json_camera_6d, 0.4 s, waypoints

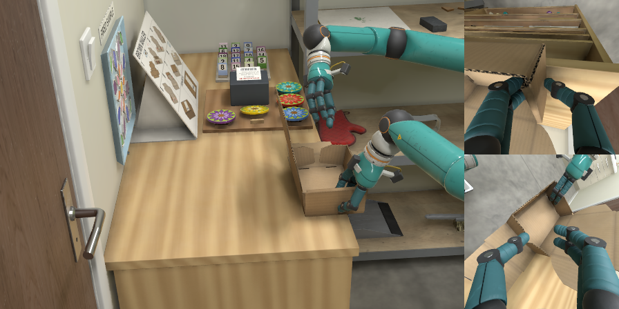R 233 -91 1535, 4 93 -36, -53 -28 -80, 39, tips 0 -29 146, 12 27 147, -12 27 146. L 248 110 1378, -37 71 60, -5 63 -77, 6, tips 0 12 144, 12 -12 145, -12 -11 146. Base. Camera 801, -4 -88 -48
{"right": {"position": [0.233, -0.091, 1.535], "rotation": [0.848, -0.222, -0.481, -0.528, -0.283, -0.801], "gripper": 0.039, "thumb": [0.000, -0.029, 0.146], "index": [0.012, 0.027, 0.147], "middle": [-0.012, 0.027, 0.146]}, "left": {"position": [0.248, 0.110, 1.378], "rotation": [0.929, 0.311, 0.200, -0.046, 0.633, -0.773], "gripper": 0.006, "thumb": [0.000, 0.012, 0.144], "index": [0.012, -0.012, 0.145], "middle": [-0.012, -0.011, 0.146]}, "base": [0.000, 0.000, 0.000]}

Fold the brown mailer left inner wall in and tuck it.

{"right": {"position": [0.235, -0.079, 1.584], "rotation": [0.435, -0.411, -0.801, -0.898, -0.129, -0.421], "gripper": 0.056, "thumb": [0.000, -0.039, 0.146], "index": [0.012, 0.038, 0.147], "middle": [-0.012, 0.038, 0.147]}, "left": {"position": [0.248, 0.110, 1.378], "rotation": [0.929, 0.311, 0.200, -0.046, 0.633, -0.773], "gripper": 0.000, "thumb": [0.000, 0.008, 0.144], "index": [0.012, -0.008, 0.144], "middle": [-0.012, -0.007, 0.145]}, "base": [0.000, 0.000, 0.000]}
